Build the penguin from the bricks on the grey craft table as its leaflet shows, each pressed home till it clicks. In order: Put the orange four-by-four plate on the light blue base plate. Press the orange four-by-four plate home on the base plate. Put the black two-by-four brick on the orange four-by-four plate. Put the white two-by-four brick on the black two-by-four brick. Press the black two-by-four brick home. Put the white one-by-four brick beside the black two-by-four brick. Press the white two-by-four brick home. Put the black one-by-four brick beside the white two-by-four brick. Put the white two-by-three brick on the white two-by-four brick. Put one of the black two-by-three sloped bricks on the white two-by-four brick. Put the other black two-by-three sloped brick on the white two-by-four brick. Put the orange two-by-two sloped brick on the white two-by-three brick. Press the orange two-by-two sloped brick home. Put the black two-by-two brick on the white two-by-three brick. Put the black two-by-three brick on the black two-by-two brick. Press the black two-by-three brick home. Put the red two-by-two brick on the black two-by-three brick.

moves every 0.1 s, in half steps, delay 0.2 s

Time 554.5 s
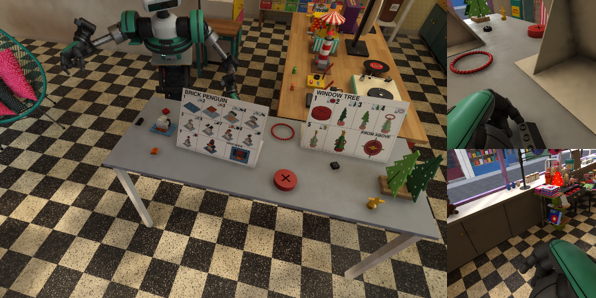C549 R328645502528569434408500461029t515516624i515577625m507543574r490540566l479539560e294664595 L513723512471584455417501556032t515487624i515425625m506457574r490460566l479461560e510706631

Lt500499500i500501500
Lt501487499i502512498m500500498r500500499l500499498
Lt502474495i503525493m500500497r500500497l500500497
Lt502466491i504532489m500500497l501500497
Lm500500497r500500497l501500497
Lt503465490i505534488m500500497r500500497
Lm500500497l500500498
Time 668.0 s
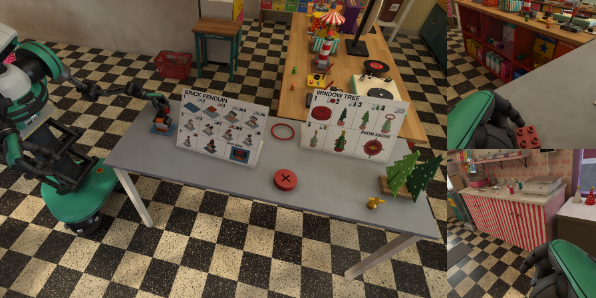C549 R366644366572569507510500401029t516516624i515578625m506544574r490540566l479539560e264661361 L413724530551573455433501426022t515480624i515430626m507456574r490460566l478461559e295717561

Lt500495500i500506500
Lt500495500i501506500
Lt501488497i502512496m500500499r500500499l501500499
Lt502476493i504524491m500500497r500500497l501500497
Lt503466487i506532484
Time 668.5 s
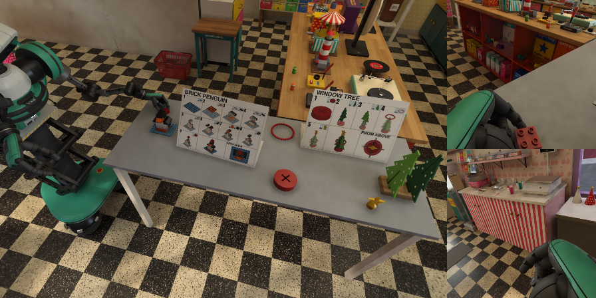C549 R366644366572569507510500401029t516516624i515578625m506544574r490540566l479539560e264661361 L413724530551573455433501426017t515477625i515435626m507456574r490460565l478461559e295717561

Li506531486m500500497r500500497l501500497
Lt503466487i506533485m500500497r500500497l501499497
Lm500500497
Lm500500497r500500497l500500498
Lt504467488m500500497l500500498
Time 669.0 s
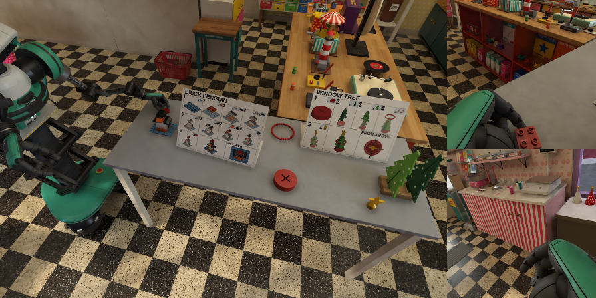C549 R366644366572569507510500401029t516516624i515578625m506544574r490540566l479539560e264661361 L413724530551573455433501426015t514475624i516436626m507456569r490460560l479460554e295717561

Lm500500497r500499497l500500498
L500498500
Lm500500497l500499499
hold
Lt505467487m500499498r500499499l500499499
hold
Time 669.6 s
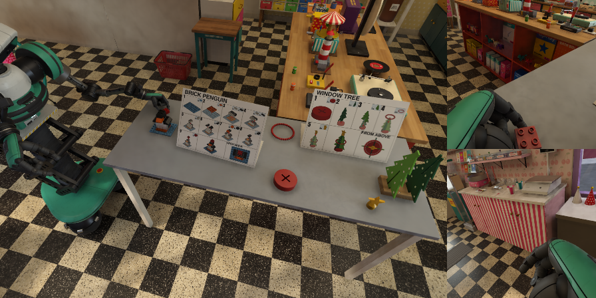C549 R366644366572569507510500401029t516516624i515578625m506544574r490540566l479539560e264661361 L413724530551573455433501426015t514475624i516436626m507456564r490459557l479460552e295717561

hold
Lr499499499l502502502
hold
Lt504467488l501502503
Ll501501502
hold
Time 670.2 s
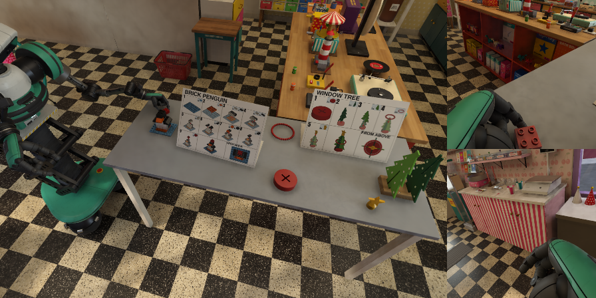C549 R366644366572569507510500401029t516516624i515578625m506544574r490540566l479539560e264661361 L413724530551573455433501426015t515475624i516436626m507455563r490458556l479461553e295717561

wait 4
L500480500
L499458498
L499434494500494500500e525488496
L499422489500488500500e536486486
L501408481498480501500e550484471
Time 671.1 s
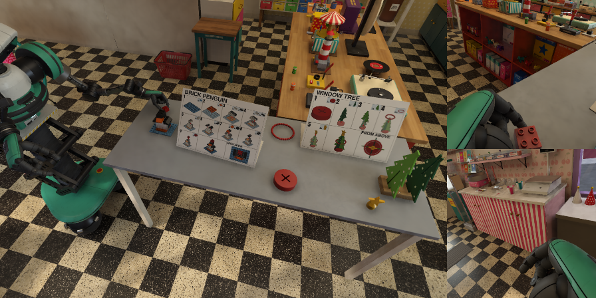C549 R366644366572569507510500401029t516516624i515578625m506544574r490540566l479539560e264661361 L413716529552573455434501425015t515475624i516436626m507455563r490458556l479462554e298716561

L500402475498476501500e559480458
L500400470499472503500e566472450
L502402465501470502500
L504416448501470502500
L506434429498470501500
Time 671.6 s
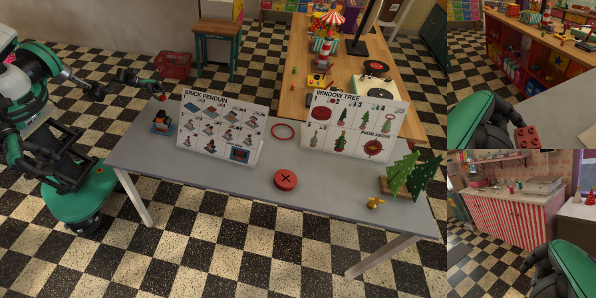C549 R366644366572569507510500400029t516516624i515578625m506544574r490540566l479539560e264661361 L414689522561573469455500411015t515475624i516436626m507455563r490458556l479462554e313710550

L507466410498472501500
L508498403500474500500
L506530420500480500500
L503548446500488500500e497498468
L503550476500494500500
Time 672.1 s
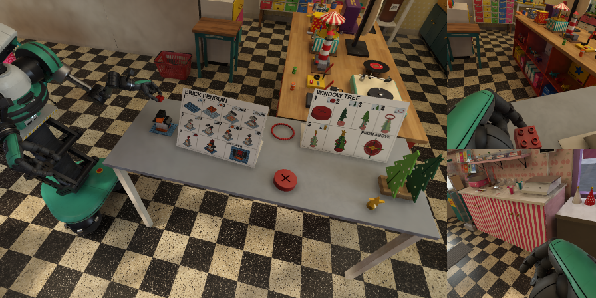C549 R366644366572569507510500400029t516516624i515578625m506544574r490540566l479539560e264661361 L416686503566573482475499403015t515475624i516436626m507455563r490458556l479462554e322701529

L501540493
L497524499
hold
L500500500
hold
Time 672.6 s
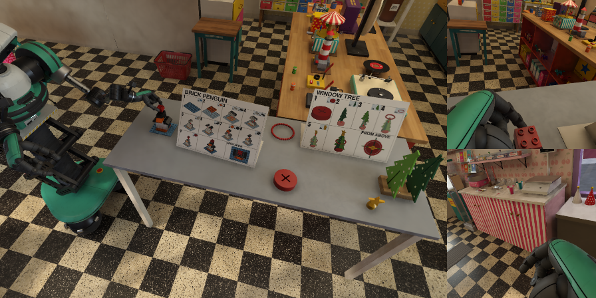C549 R366644366572569507510500401029t516516624i515578625m506544574r490540566l479539560e264661361 L416694500567573484477499403015t515475624i516436626m507455563r490458556l479462554e320703528

hold
L500502500501500502500
L502504499
L502504499501500502500
L500504500
L498504501
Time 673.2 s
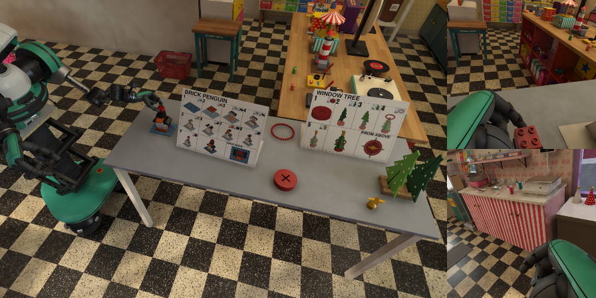C549 R366644366572569507510500400029t516516624i515578625m506544574r490540566l479539560e264661361 L416695500566574484477499403015t515475624i516436626m507455563r490458556l479462554e321703528

L498504501
L500506500
L500510500
L500512500
L500516500
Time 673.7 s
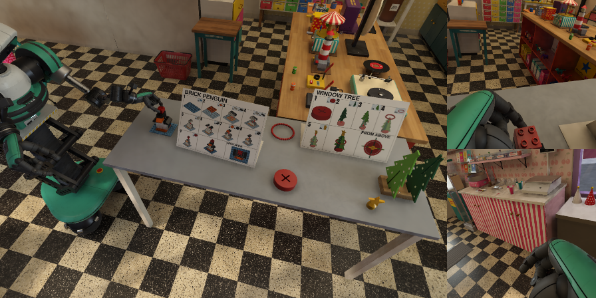C549 R366644366572569507510500401029t516516624i515578625m506544574r490540566l479539560e264660361 L416696500566574484477499403015t515475624i516436626m507455563r490458556l479462554e320703528

L500518500
L500520500
L502518499
hold
hold
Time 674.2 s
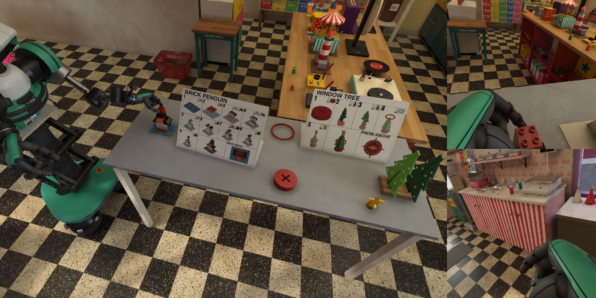C549 R366644366572569507510500401029t516516624i515578625m506544574r490540566l479539560e264660361 L416698500567573484477500403015t517475624i517436626m507455563r490458556l479462554e319704528

hold
L502512499499500503500t502475492i503526490l500500501
L501508502498500501500t501491498i501509497l500500501
L502504499t500501500i499500500l501500500
L502500499t499501500i498499500l501500500
L501500497t499501500i499498500
Lt500502500i500498500
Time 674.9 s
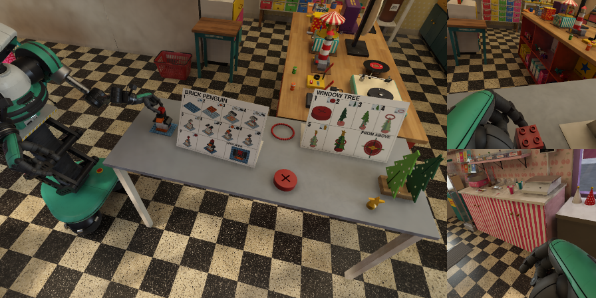C549 R366644366572569507510500400029t516516624i515578625m506544574r490540566l479539560e264661361 L416698500567573484477499403018t517477624i517434626m507455563r490457556l479462554e319705528

L499496498t499505500i499494500m500501502r500501502l500500501
L499494498t499509500i499488499m500501505l500500503
L499488498t499512500i499485499m500502507r500502506
L500482500t499509500m500501507r500501504l501499503
L500472500i499495500m499500506l500499503
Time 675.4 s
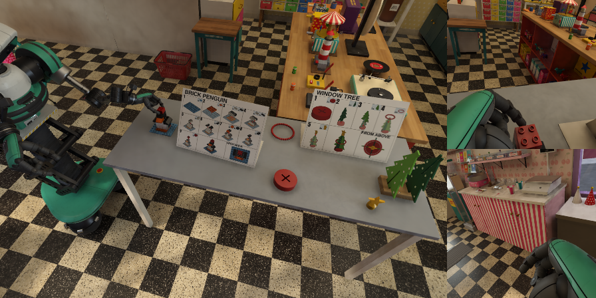C549 R366644366572569507510500401029t516516624i515578625m506544574r490540566l479539560e264661361 L416697499566573484477499403029t516484624i516424626m507456567r490458558l478462556e319704528

L498466501t499501500r500500502l500500501
L488460504r500500502l500500501
L476456506m500500501r500500502
L460448510r500500502e507496510
L446440513r500500502
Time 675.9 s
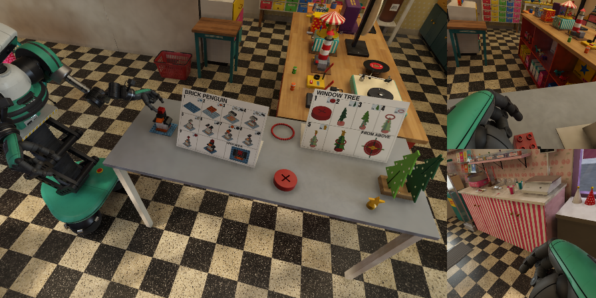C549 R366644366572569507510500401029t516516624i515578625m506544574r490540566l479539560e264661361 L414689500566573484477499403040t515491624i515416625m506456574r490459563l478461559e321702527

L438436515r500500502
L437436513e491504473
L437438513e472510433
L435440514e464510413
L439446514e466502418
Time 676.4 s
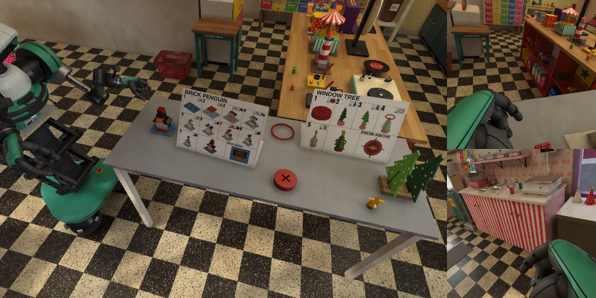C549 R366644366572569507510500401029t516516624i515578625m506544574r490540566l479539560e264661361 L400673503566573483477499403040t515491624i515416625m506457574r490459566l478461559e320702523

L448456513e472496433
L463466511e481492451
L474474507e487492466
L486486503e493494483
Le497498495
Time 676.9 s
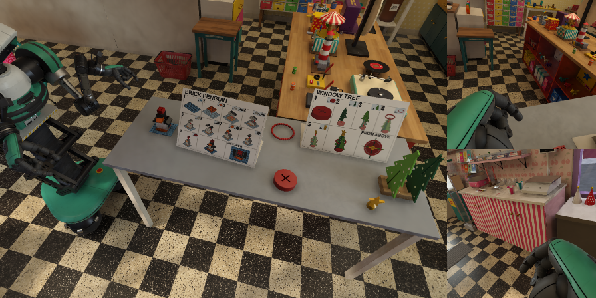C549 R366644366572569507510500401029t516516624i515578625m506544574r490540566l479539560e264661361 L387661506566573483477498403040t515491624i515416625m506457574r490459566l478461559e314702507

hold
hold
hold
hold
hold
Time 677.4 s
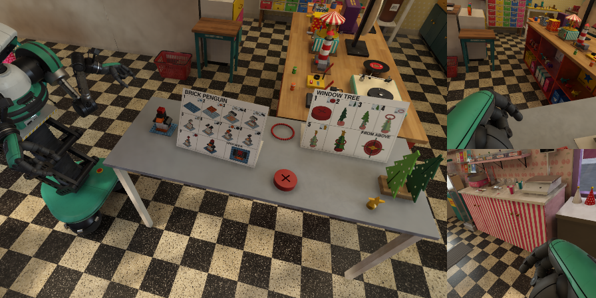C549 R366644366572569507510500401029t516516624i515578625m506544574r490540566l479539560e264661361 L386660506566573483477499403040t515491624i515416625m506457574r490459566l478461559e313701506

hold
hold
hold
hold
hold
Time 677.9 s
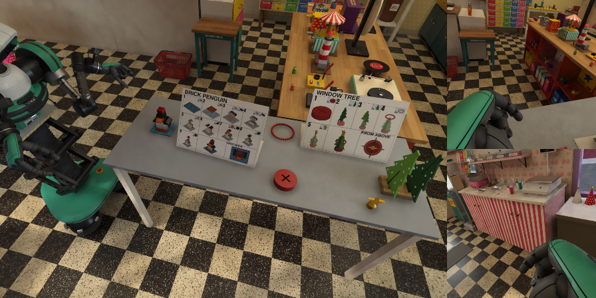C549 R366644366572569507510500401029t516516624i515578625m506544574r490540566l479539560e264660361 L386660506566573483477499403040t515491624i515416625m506457574r490459566l478461559e313701506

done
